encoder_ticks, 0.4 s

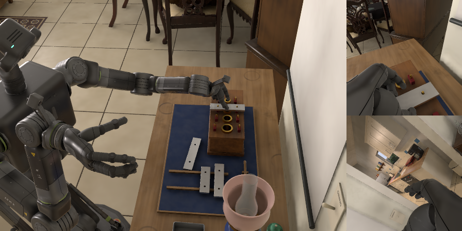R joints 75 6 -10 114 8 -97 106, 543 -138 629, 74 67 2, 67 -74 -8, 96, tips 15 -12 123, 21 106 124, 4 106 125, -13 107 122, -28 104 102. L joints 34 47 -11 91 4 -104 111, 503 565 167, 45 15 -88, 31 -95 0, 25, tips 15 -19 124, 15 -75 126, 6 -43 74, -10 -40 66, -21 -39 59. Torso joints 301. Base. Camera 932 -575 1233, -38 62 -68, 87 48 -5
2898,2115,1930,3345,2137,948,3259,96,15,-12,123,21,106,124,4,106,125,-13,107,122,-28,104,102,2431,2585,1924,3087,2099,867,3311,25,15,-19,124,15,-75,126,6,-43,74,-10,-40,66,-21,-39,59,301,0,0,2048

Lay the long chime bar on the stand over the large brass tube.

2899,2115,1931,3344,2137,948,3259,96,15,-12,123,21,106,124,4,106,125,-13,107,122,-28,104,102,2379,2627,1936,3170,2203,967,3208,24,15,-20,124,16,-74,126,6,-43,74,-10,-40,66,-21,-40,59,301,0,0,2048
